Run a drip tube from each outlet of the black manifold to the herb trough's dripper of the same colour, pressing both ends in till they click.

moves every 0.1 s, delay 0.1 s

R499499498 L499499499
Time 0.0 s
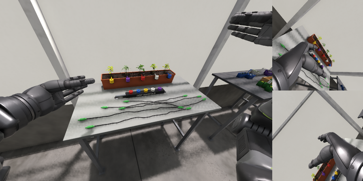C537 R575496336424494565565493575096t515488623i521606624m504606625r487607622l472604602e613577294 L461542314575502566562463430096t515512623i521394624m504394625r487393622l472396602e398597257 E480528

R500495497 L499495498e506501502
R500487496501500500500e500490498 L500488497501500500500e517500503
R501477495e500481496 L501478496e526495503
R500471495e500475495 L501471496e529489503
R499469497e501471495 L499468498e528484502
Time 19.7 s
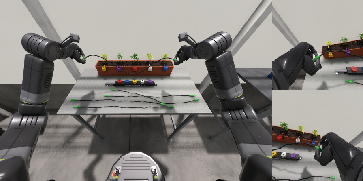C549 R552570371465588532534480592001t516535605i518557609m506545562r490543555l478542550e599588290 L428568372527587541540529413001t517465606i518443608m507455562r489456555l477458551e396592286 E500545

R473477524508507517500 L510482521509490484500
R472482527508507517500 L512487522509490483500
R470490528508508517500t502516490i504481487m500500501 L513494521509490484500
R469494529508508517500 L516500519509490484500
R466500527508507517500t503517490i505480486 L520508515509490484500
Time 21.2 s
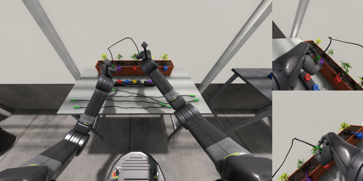C549 R501585404436525572574496567000t515538604i519558608m506545562r490543555l478542550e557605295 L464598382544532584588506452002t518466606i519444608m507455563r490456556l478458551e429624272 E500545

R487538503504504508500 L511542498504496492500e498507488
R495530501502503505500t505520486i506473480m500500499 L507532499502497494500e497503493
R498521500501502503500t504517490i505477485m500501498r500501499l500501499e495505495 L503522499502498497500e498502496
R500510500t504513493i504480488 L501511499e500501498
Rt504513493i504481488m501500500 Le500501499
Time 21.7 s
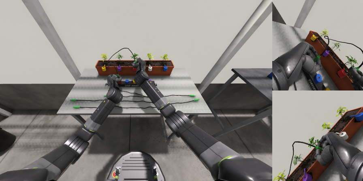C549 R497598405437517576577500564001t515536605i518557609m506546561r490544555l477543549e551610290 L467613382542524588590500457002t519466606i519444608m507455563r490456556l478458551e428626268 E500545

Rm500499501r500499500l501499501
hold
hold
R501499499
hold
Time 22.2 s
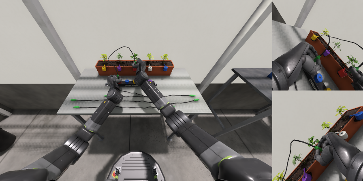C549 R497598405437517576577500564001t515535605i518557609m506545562r490543555l478542550e551610290 L467613382542524587590500457002t519466606i519444608m507455563r490456556l478458551e428626268 E500545

R502499499
L501498499
hold
hold
hold
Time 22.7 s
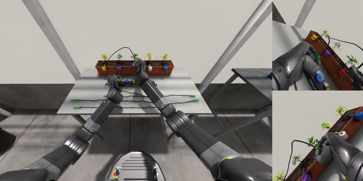C549 R498598405437517576577500564001t515535605i518557609m506545562r490543555l478542550e551610290 L467613382542524587590500457002t519466606i519444608m507455563r490456556l478458551e428626268 E500545

hold
R497501499503500503500 L501502502500500499500
R494503500505499504500e496501499 L502506504
R493507500504499504500e498500500 L502509504
R496507500503499503500e501498502 L501509502t501485493
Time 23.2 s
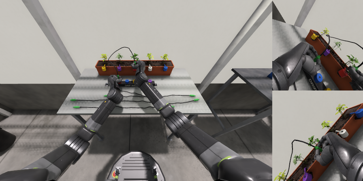C549 R496599406436512576577500564001t516535605i518557609m506545562r490543555l478542550e550610290 L468615383542524587590500457002t519466606i519444608m507455563r490456556l478458551e429626268 E500545

R499508499e501500500 L501508500
R501507499 L501507499
R502506500 L501507499
R502507501 L501507499
R502508501 L501507499
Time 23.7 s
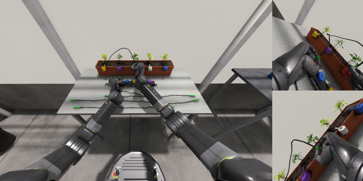C549 R496603406436510576576500565001t516535605i518557608m506545562r490543555l478542550e550610290 L468619384542524588590500457002t518466606i519444608m507455563r490456556l478458551e430627267 E500545

R502510501t502517490i504481487m500500501r500500501e502499501 L502509499t501482490i504520485
R502510501t502520487i505478484e503499502 L502510499t502478487i506522481
R503510501t503523485i506476481 L502511500t502475484i506525478
R503509501t504526482i506474478 Lt503473482i507527475
Rt504529478i507472474 Lt504471480i508528472
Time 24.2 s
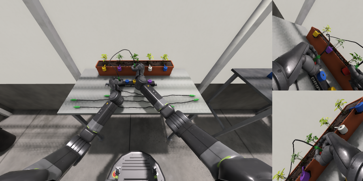C549 R496604407435509576576500565001t517535605i519557608m506545563r490543556l478542551e551610291 L468620385542523588590500457001t519465605i519443607m507455563r490456556l478458551e430627268 E500545

Rt505531475i508470470 Lt504470479i508530470
Ri508469471
Rt505530476 Lt503472480
L500507499499499500500
hold
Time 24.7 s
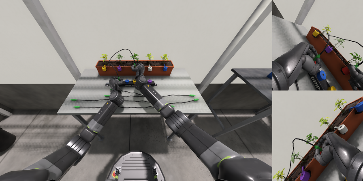C549 R495604407435509576576500565000t517537605i519558608m506545563r490543556l478542551e551610291 L469620385542523588590500457000t519463605i519441607m507455563r490456556l478458551e431627268 E500545

hold
hold
Lt502474481i508532470
R503507501t502519488i505477485 L500506500t501483490i505523484
R502503500t500504498i501495498 L500503500t500497498i501505498
R501501499t500499500i500501500 L500501500t500501500i500499500
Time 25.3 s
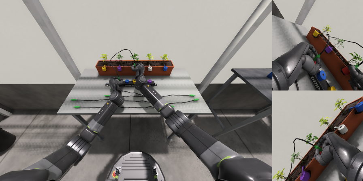C549 R496604407435509576576500565001t517536605i519558609m506545563r490543556l478542551e551610291 L468620385541523588590500457001t520464605i519442607m507455563r490456556l478458551e431627268 E500545

R500500499t500499500 L501500500t500501500i500498500
R500497500t500498499i500501499 L501497500t500501500i500498500
R500493500t500498499i500501499 L501492500t500502500i500498500
R500489501t500496500i500504499m500499503r500499502l500499502 L501487500
R501488501t500496501i499504499m500498507r500497504l500499503 L501486500e497496505
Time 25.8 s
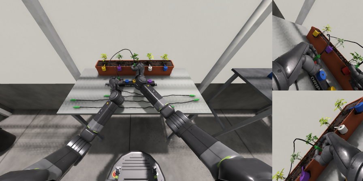C549 R495603406436510576576501565005t517533605i518561608m506545563r490543556l478542551e551609291 L469619384541524588590500457005t520466605i519438608m507455563r490456556l478458551e431627267 E500545

R501490501i499502500m500498508r500498506l501498506 L501489499m500500501r500501501l500500501
R501494500t500500501m500500506r500499503l501499503 L500494499t499501501m500501505r500502503l500502504
Ri500499500m500501505r500500502 Lt498501501i499500500m500500506r501504505l500501503
Rm500500502r500500502l500500502 Lt498502501m500500506r500502506l501501505
Rm500500502l500500502 Lm500500506r500500504
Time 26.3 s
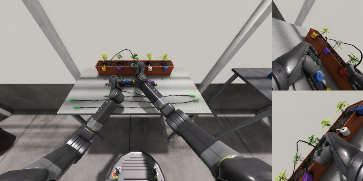C549 R495600407436510576576500565008t517531606i518564608m506543573r490540562l478540556e551609291 L469616384541524588590500457007t518468606i518438608m507456569r490460561l478460555e430626269 E500545

Rr500500502 Li500499500m500501505r500499503
Rr500500502l500500502 Lr500500502l500500502
Rr500500502 Lr500500502
Rr500500502 L501500499r500500502
Rl501500501
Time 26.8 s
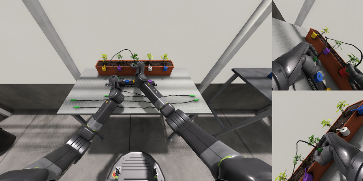C549 R495600407436510576576500565007t517531606i518563608m506543574r490540565l478540559e551609291 L469616384541524588590500457008t518469606i518437608m507457574r490459565l478460558e430626269 E500545

Lm500500501l501501501
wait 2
Rt500504500i500496500 L500499499t500495500i500504500
Rt500505500i500495500 L499498499i500505500
R500499499i500495500
Ri501495500 L500499499i501505500
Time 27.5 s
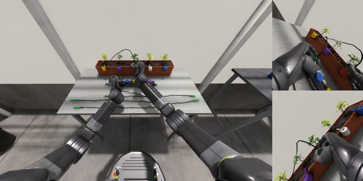C549 R495600407436510576576500565001t517535606i518559608m506543574r490540566l479540560e551609291 L468616384541524588590500457001t518465606i518441608m507457574r490460566l479461559e430626268 E500545

R500499500i501495500 Lt500499500i501505500
R500500501t500501500i501495500 L501501500t500499500i501505500
R500503501t500498500i500499500 L501504501t500498500i499500500
R501507501t501510494i502490493m500500499r500500498l500500499 L501508501t501495497i501506497m500500499
R501511502t502518489i503483488m500500497r500500497l500500497e500499501 L501512501t502483489i504517488m500500497r500500497l500500498
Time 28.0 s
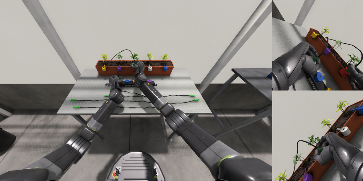C549 R495601408435509576576500565000t518536606i520554608m506543574r490540566l479540559e550608292 L469617385542523588590500457000t519463606i519445608m507457574r490460566l479461559e431626269 E500545

R502513503t502518489i503483488r500500497e502498502 L500516501t503473479i506526478
R504516503t501520488i503482487m500500497r500500497l501500497e502499501 L500519501t503470474i507528473m500500497r500500497l501500497
R504519504t502522485i504480484m500500497r500500497e500502499 L500523501t503471476i507527475m500500497r500500497
R504520504t502525482i505477481m500500497r500500497l501501498e499503498 L499524502t503472479i506527478m500500497r500500497l501499498
R503521505t502527480i506475478m500500497r500500497l500500498 L498525503t503473480m500500497r500500497l500500498
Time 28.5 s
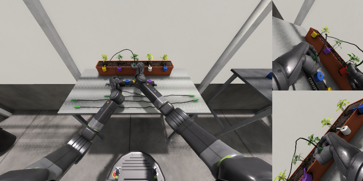C548 R495602410435508576576500565000t521540603i520551606m506544568r490540561l479540555e549607295 L469618387542522588590501457000t521458601i520447604m507457569r490460561l479461556e431626271 E500545

Rt502528478i506474476m500500497l500500498 Lt502475481m500500497r500500497l500500498
Rm500500497r500501497l500500498 Lt502472475i507528473m500499498l500500498
Ri507474476m500500497l500501498 Lt503470471i508528469m500500497r500499498l500499499
Rm500501498r500501498 Lm500499498r500499498l500499499
Rt503530475i507474474l500501499 Lt495500500i500500499m500499500r500498499l500499500
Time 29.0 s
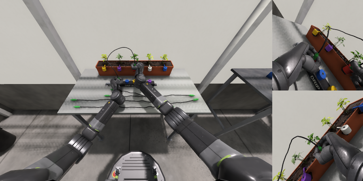C549 R494604411435510575576500565000t523542605i520548607m506544564r490542557l478541552e549607295 L469622387541525588590500457000t522456606i519450608m507456564r490459558l479460552e432626270 E500545

Rt502531471i508473469m500501499r499501499l500501499 Lm500500504r500499503l500499503
Ri508474470 Lm500501507r500500505l500500505
Rt497526474r500501500 Lt502474478i507525477m500501504r500500504l500500503
R506510500500501502500t496523478i507476472 Lt504469470i508529470m499500500r500499500l500499500
Lt503476479i506523480m500499498
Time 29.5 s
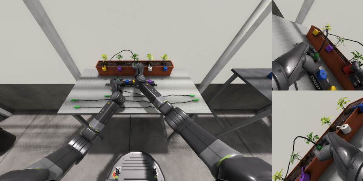C549 R494605410435511576576498565000t529552602i520544606m507545562r490544555l478542551e549607294 L469622386541525588591500458000t520457607i519449608m506456567r490459559l478460554e432627269 E500545

Lt501482486i504517487
hold
Lm500500501
Lt501481485i504518486
Lt501480484i505519485
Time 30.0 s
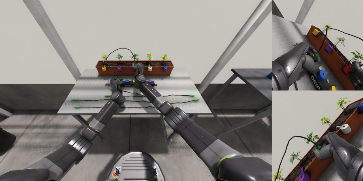C549 R494605410436511576576498565000t530553601i520543606m507545562r490544555l478542551e549607294 L469622386541525588591500458000t520457607i519449608m507456566r490459558l478459553e432627269 E500545

hold
hold
hold
hold
hold
